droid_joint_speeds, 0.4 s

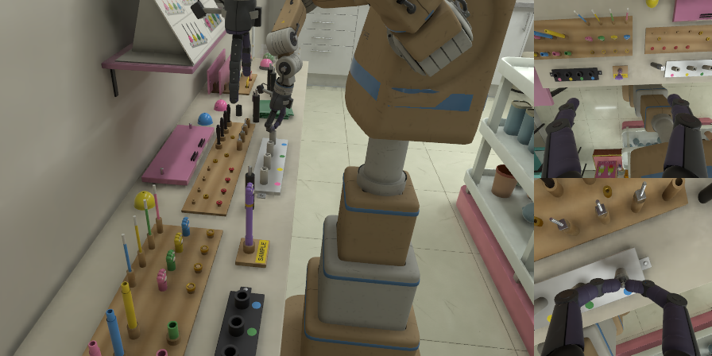R joints 82 41 -122 115 -60 -33 -87, 320 -313 63, 18 -11 -98, -38 -92 3, 4, tips 0 -11 130, 0 10 130. L joints 135 29 -107 110 -83 38 -102, 341 225 409, 0 0 -100, 0 -100 0, 126, tips 0 75 146, 0 -74 147. Torso joints 626. Base. Camera 214 1003 677, 8 -85 -52, -99 -11 3

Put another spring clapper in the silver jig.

[0.30, 0.22, 0.07, 0.02, -0.06, 0.30, -0.29, 0.88, 0.000, -0.007, 0.002, 0.000, 0.010, 0.001, 0.00, 0.00, 0.00, 0.00, 0.00, 0.00, 0.00, 0.00, 0.000, 0.000, 0.000, 0.000, 0.000, 0.000, -0.001, 0.000, 0.000, 0.000]
